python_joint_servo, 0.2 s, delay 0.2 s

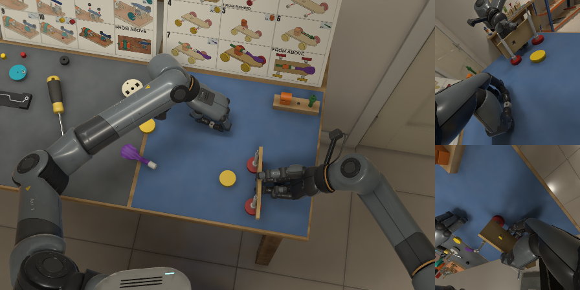R joints 38 75 -60 101 -46 60 -93, 452 -93 78, -21 98 -1, -1 -1 -100, 51, tips 16 36 123, 29 103 123, 6 103 124, -13 40 67. L joints 46 39 -42 89 88 -71 -46, 582 58 -1, -2 -5 -100, -2 100 -5, 2, tips 17 -32 107, 25 -56 109, 6 -44 69, -13 -40 61. Torso joints 592. Camera 51 -93 1289, 35 9 -93, 26 -97 0
right.servo_j([0.667, 1.305, -1.040, 1.763, -0.807, 1.051, -1.626])
right.gripper.move(0.051)
right.move_thumb(0.016, 0.036, 0.123)
right.move_index(0.029, 0.103, 0.123)
right.move_middle(0.006, 0.103, 0.124)
right.move_ring(-0.013, 0.040, 0.067)
left.servo_j([0.811, 0.679, -0.736, 1.553, 1.539, -1.242, -0.805])
left.gripper.move(0.002)
left.move_thumb(0.017, -0.032, 0.107)
left.move_index(0.025, -0.056, 0.109)
left.move_middle(0.006, -0.044, 0.069)
left.move_ring(-0.013, -0.040, 0.061)
torso.move(0.592)

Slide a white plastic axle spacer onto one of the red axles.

right.servo_j([0.667, 1.305, -1.040, 1.764, -0.807, 1.050, -1.626])
right.gripper.move(0.036)
right.move_thumb(0.019, 0.054, 0.116)
right.move_index(0.028, 0.093, 0.125)
right.move_middle(0.006, 0.094, 0.125)
left.servo_j([0.834, 0.695, -0.716, 1.583, 1.562, -1.280, -0.784])
left.gripper.move(0.000)
left.move_thumb(0.018, -0.035, 0.106)
left.move_index(0.025, -0.052, 0.107)
left.move_middle(0.006, -0.044, 0.066)
left.move_ring(-0.013, -0.041, 0.059)
